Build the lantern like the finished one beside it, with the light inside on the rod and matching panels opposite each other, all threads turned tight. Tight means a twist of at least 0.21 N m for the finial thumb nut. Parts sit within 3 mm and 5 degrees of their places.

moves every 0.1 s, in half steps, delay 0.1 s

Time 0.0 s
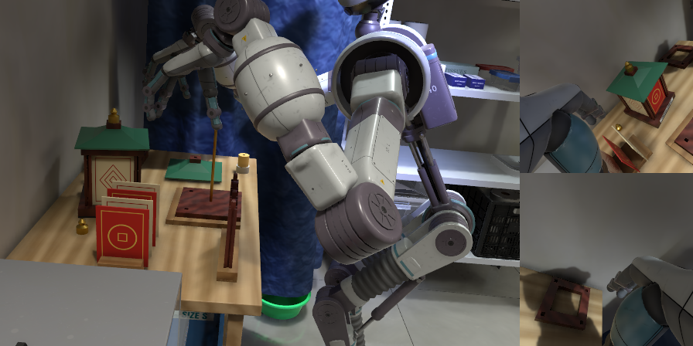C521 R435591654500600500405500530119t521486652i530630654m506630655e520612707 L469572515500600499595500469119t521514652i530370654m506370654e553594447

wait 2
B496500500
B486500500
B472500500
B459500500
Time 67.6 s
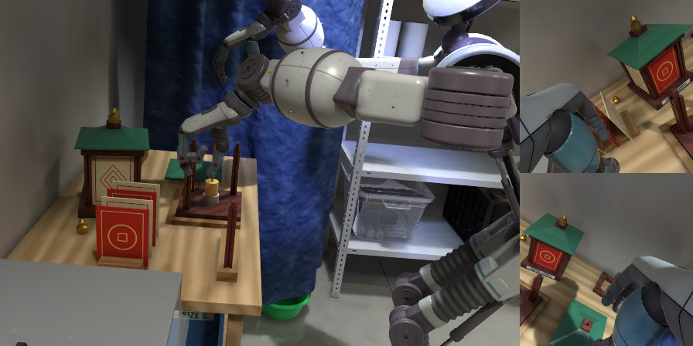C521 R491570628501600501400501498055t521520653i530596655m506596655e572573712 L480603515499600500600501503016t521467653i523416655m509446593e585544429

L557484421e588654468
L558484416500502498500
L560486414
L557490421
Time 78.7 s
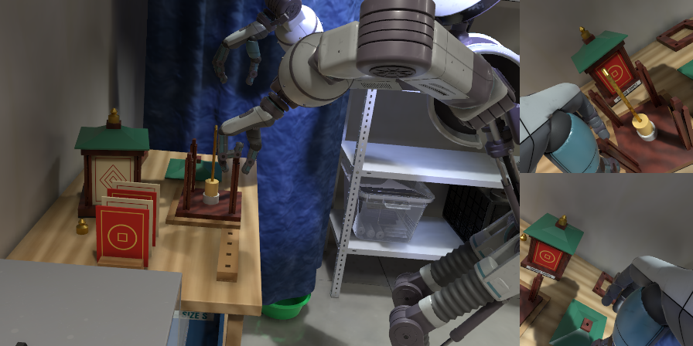C521 R491570628501600501400501498055t521520653i530596655m506596655e572573712 L497613555499600499600501508017t522468653i523416655m509445587e555516454

hold
Lm500500503
L500488500500504500500
L500472500500508500500
L500458498500518500500m500500501
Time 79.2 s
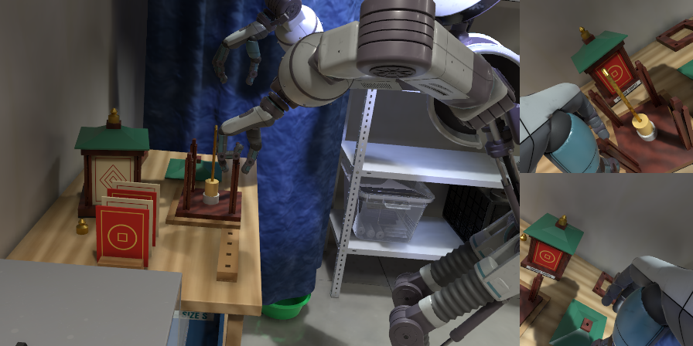C521 R491570628501600501400501498055t521520653i530596655m506596655e572573712 L497611555499600499600501506016t522467653i523416655m509445592e557516453

L498450498500526500500
L493450495500532500500
L488452492500532500500
L488462490500528500500
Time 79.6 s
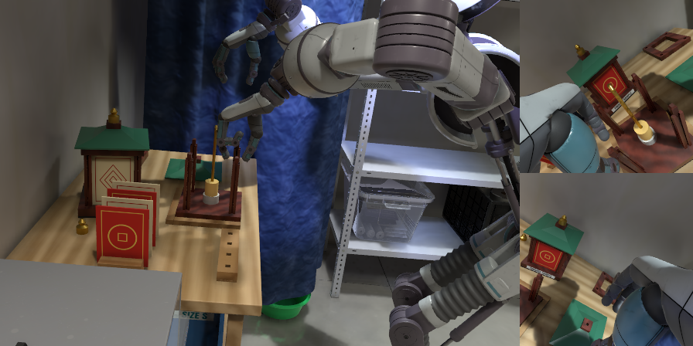C521 R491570628501600501400501498055t521520653i530596655m506596655e572573712 L496602555499600499599501488016t522467653i523416655m509445592e565517446

L488472492500520500500
L493486497502510500500
hold
hold
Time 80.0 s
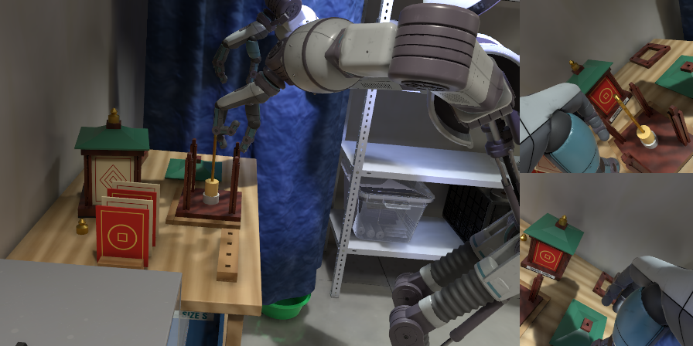C521 R491570628501600501400501498055t521520653i530596655m506596655e572573712 L495597553499600499597501476016t522467653i523416655m509445592e568519444

L500500500500500500500
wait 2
Lt500503501i500496501m499500503
Lt499514502i500483502m499500517
Lt500529502i503470501m498480544
Lt500537499i503464498m497440556
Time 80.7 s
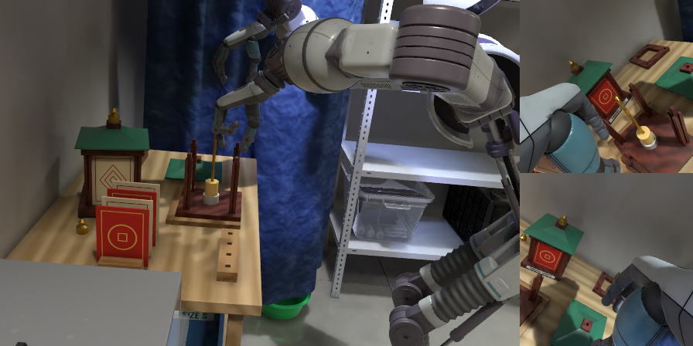C521 R491570628501600501400501498055t521520653i530596655m506596655e572573712 L495597553499600499597501476030t521476655i523405657m508446605e568519444

Lt501529497i506473497m498430540
Lt500519497i505485497m500455516
Lm500477501
Lm500490499
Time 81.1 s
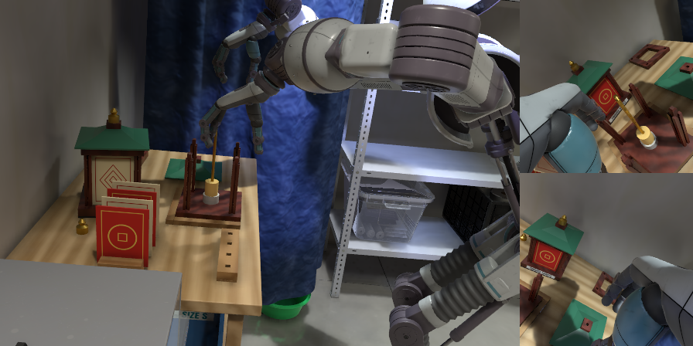C521 R491570628501600501400501498055t521520653i530596655m506596655e572573712 L495597553499600499597501476116t521512652i529372654m506379655e568519444

hold
hold
Lm500499500
hold
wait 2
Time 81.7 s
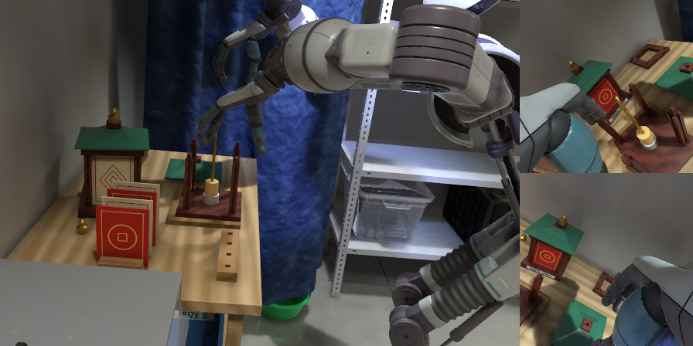C521 R491570628501600501400501498055t521520653i530596655m506596655e572573712 L495597553499600499597501476119t521514652i530372654m506370654e568519444

L498498498500502500500t500496501i501500500m500501500
L486494490500508500500t500492501i500503500m500504500
L472490481500516500500t500489501i500506500m500508500
L462494472500526500500t500489500i500507499m500510500
L456500469500532500500t500490500i500507499m500511500
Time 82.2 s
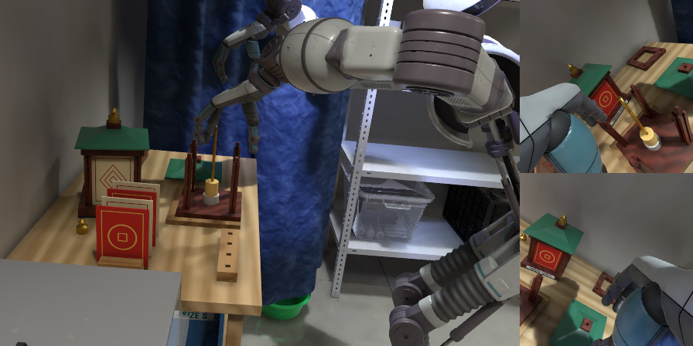C521 R491570628501600501400501498055t521520653i530596655m506596655e572573712 L490595550499600499594501465102t521502653i530381655m506378654e570521441

L454506468500536500500t500490500i500507499m500510500
L454508468500538500500t500490500i500508500m500510500
L454508468500538500500t500489500i500510500m500511500e501524494
L454508468500536500500t500489500i500510500m500511500e496518499
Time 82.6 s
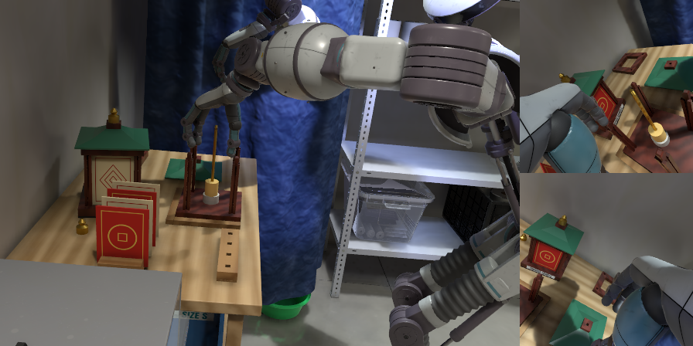C521 R491570628501600501400501498055t521520653i530596655m506596655e572573712 L479597543499600499579500439074t521488653i530393655m506393654e572525439

L454510468500536500500t500489500i500511500m500511500
L452510468500538500500t500490500i500511500m500511500
L454510468500538500500t500492500i500511500m500511500
L454510468500536500500t500492500i500511500m500511500
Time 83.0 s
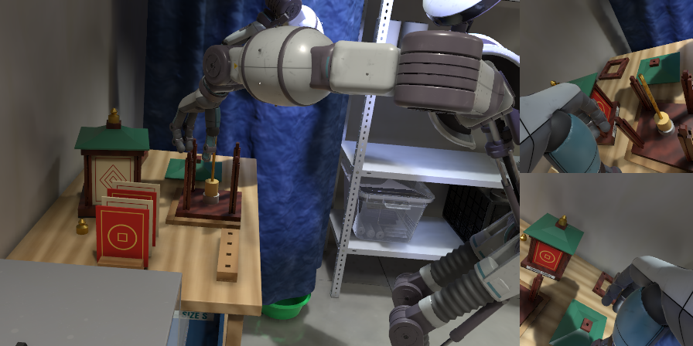C521 R491570628501600501400501498055t521520653i530596655m506596655e572573712 L471599537500600499563500423051t521477653i530405655m506405654e569527441

L454510468500536500500t500492500i500511500m500511500
L454510468500538500500t500491500i500511500m500511500
L454510470500538500500t500491500i500511500m500511500
L454512470500538500500t500491500i500505500m500505500
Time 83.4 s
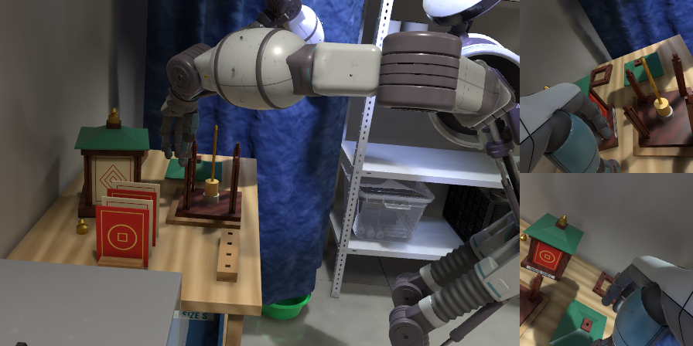C521 R491570628501600501400501498055t521520653i530596655m506596655e572573712 L462601531500600500541500409027t521467653i530419655m506419654e562528445

L454512470498538500500t500497500i500504500m500504500
L454514470498536500500t500497500
L454514470500536500500t500498499i500503499
L456516471500536500500t500499500i500501500
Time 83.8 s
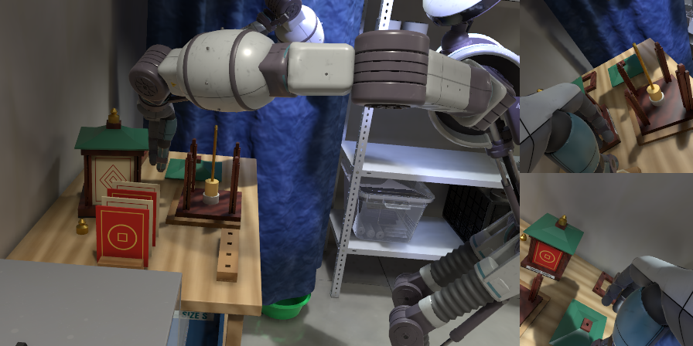C521 R491570628501600501400501498055t521520653i530596655m506596655e572573712 L451604524500600501512501401017t522461653i530424654m506423654e552529453

L466520478498528500500t500499500
L477522484498518500500
L488514492
hold
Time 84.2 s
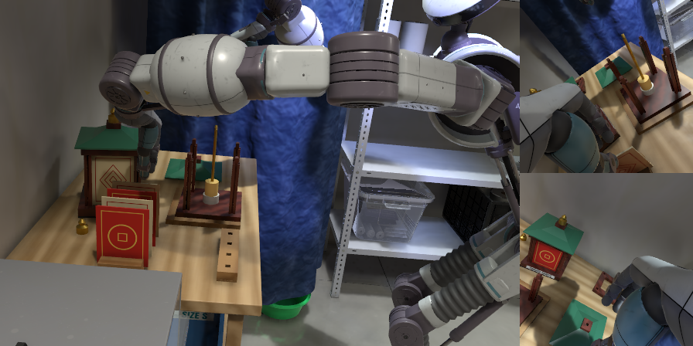C521 R491570628501600501400501498055t521520653i530596655m506596655e572573712 L447607521500600500501500400017t522461653i530423655m506423654e546532459

hold
hold
hold
hold
hold
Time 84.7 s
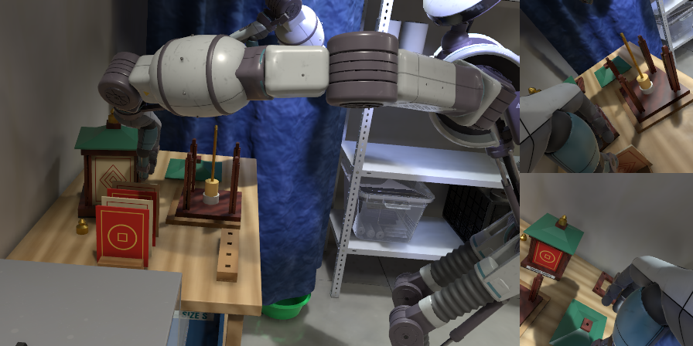C521 R491570628501600501400501498055t521520653i530596655m506596655e572573712 L447607521500600500501500400017t522461653i530423655m506423654e546531459

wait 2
L500520500
L500540502
L502548500
L500540500
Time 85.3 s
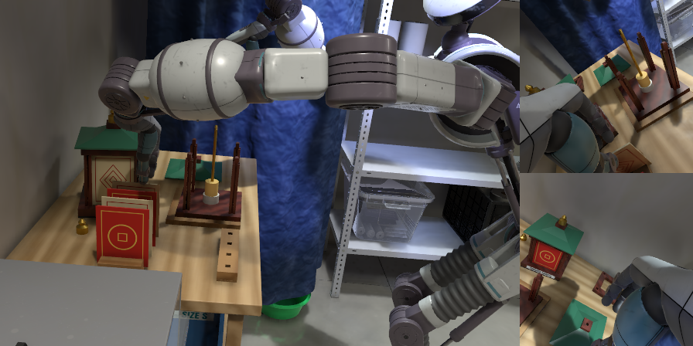C521 R491570628501600501400501498055t521520653i530596655m506596655e572573712 L447612521500600500501500400017t522461653i530423655m506423654e545534459

L500522500500502500500
hold
L500498500500500500500
L500500500t500499500i500502500m500502500
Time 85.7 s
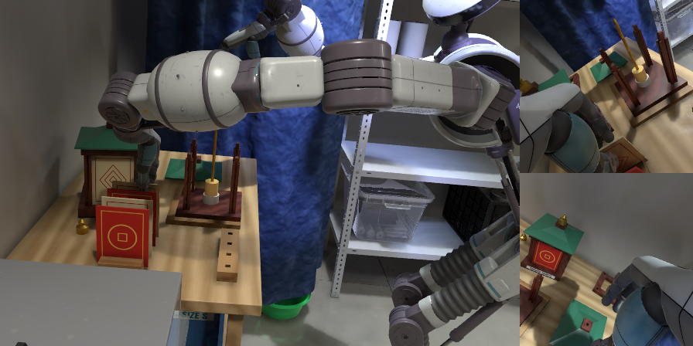C521 R491570628501600501400501498055t521520653i530596655m506596655e572573712 L447616521500600500500500400017t522461653i530423655m506423654e544535460

Lt500496500i500506500m500505500
Lt500496500m500505500
Lt500496500i500506500m500505500
Lt500496500i500506500m500505500
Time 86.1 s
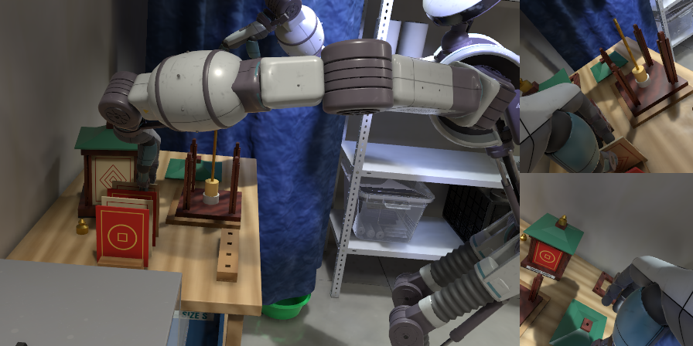C521 R491570628501600501400501498055t521520653i530596655m506596655e572573712 L447616521500600500501500400007t522457653i530429655m506429655e544535460

Lt500496500i500506500m500505500
Lt500496500m500505500
Lt499500500m500501500
Lt500495498i500504498m500501499
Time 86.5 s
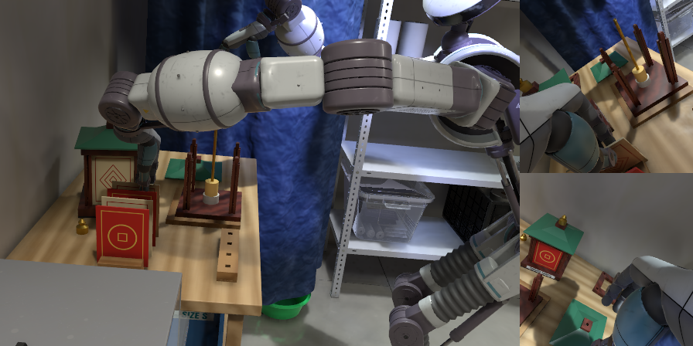C521 R491570628501600501400501498055t521520653i530596655m506596655e572573712 L447616521500600500501500400001t522455654i530434655m506433655e544535460

Lt501491497i500507497m500502498
L500500500t501488496i500508497m500503498
hold
hold
Li499508497
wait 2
L500496500
L500478500
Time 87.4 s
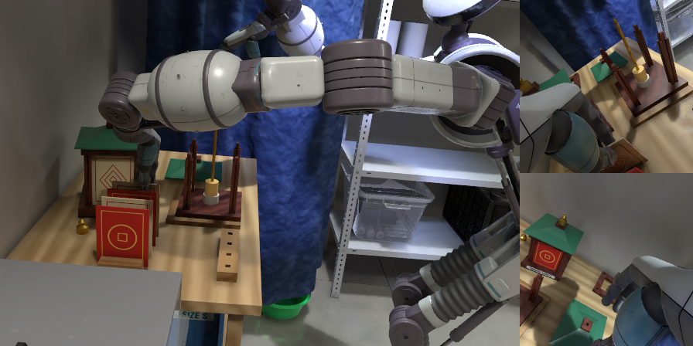C521 R491570628501600501400501498055t521520653i530596655m506596655e572573712 L447616521500600500501500400000t522453653i529435655m506434654e544535460

L500456500
L500430500
L500412500
L500394500
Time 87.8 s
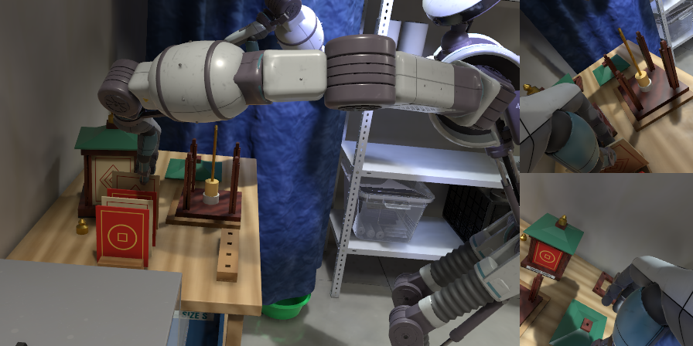C521 R491570628501600501400501498055t521520653i530596655m506596655e572573712 L447606521500600500501500400000t521453653i529435655m506433654e546530459

L500386502502498500500
L501382504
L504384509
L510394535502500500500
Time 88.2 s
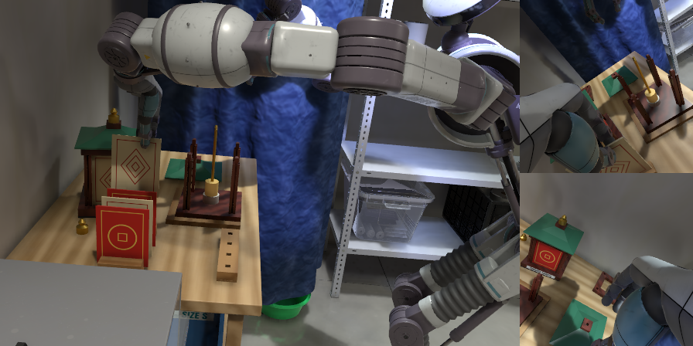C521 R491570628501600501400501498055t521520653i530596655m506596655e572573712 L447583521500600501502501400000t521453653i529435655m506433654e548523459

L517410562
L526442587502500500500
L529470605502498502500
L530492612
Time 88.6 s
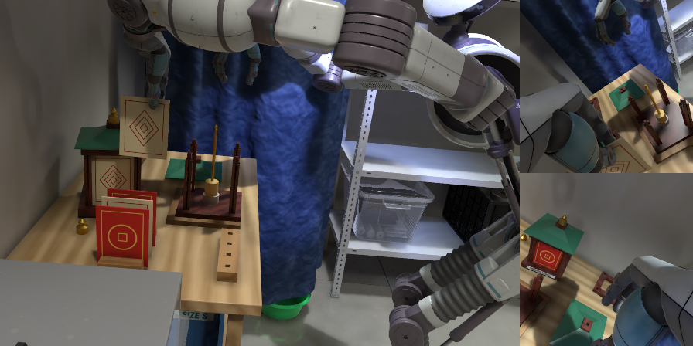C521 R491570628501600501400501498055t521520653i530596655m506596655e572573712 L451567535499600502502502400000t521453653i529435655m506433654e548516462

L530498612
L533500614504498499500
L535500616
L539500613
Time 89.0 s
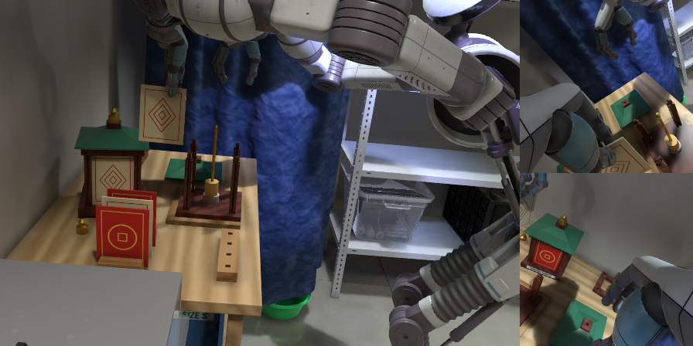C521 R491570628501600501400501498055t521520653i530596655m506596655e572573712 L458566558499600503503503400000t521453653i529435655m506433654e545512467

L546500608502500502500
L562500595504500501500
L581500579504498501500
L597504552504498501500
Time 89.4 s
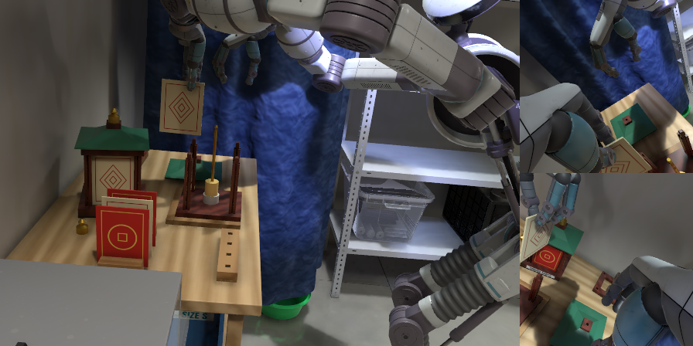C521 R491570628501600501400501498055t521520653i530596655m506596655e572573712 L468566579499600504504504400000t521453653i529435655m506433654e545507471

L601508529
L579518510e527496469
L548524506e517498481
L518520501
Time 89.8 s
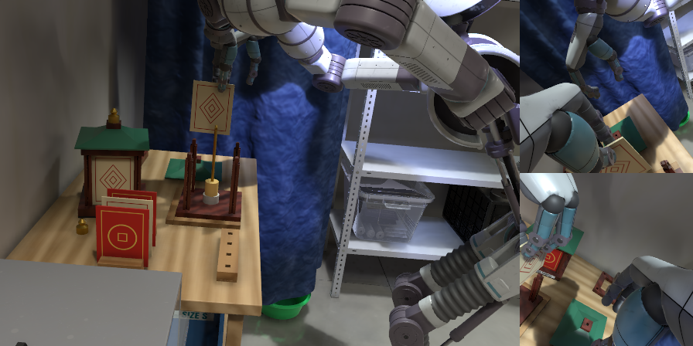C521 R491570627501600501400501498055t521520653i530596655m506596655e572573712 L486568585497600505505505400000t521453653i529435655m506433654e550505465

L504512501
L498502500
hold
hold
